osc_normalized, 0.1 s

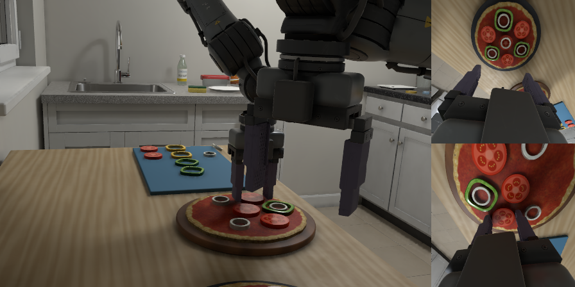R 242 -72 899, 0 0 -100, 100 0 0, 53. L 333 279 1034, 0 0 -100, 64 -77 0, 94. Base. Camera 543 667 1180, -28 -93 -23, -96 28 4

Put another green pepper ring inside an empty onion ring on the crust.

[0.013, -0.056, 0.048, 0.000, 0.001, -0.034, -0.13, 0.000, 0.000, 0.000, 0.000, 0.000, 0.000, -1.00, 0.000, 0.000, 0.000]
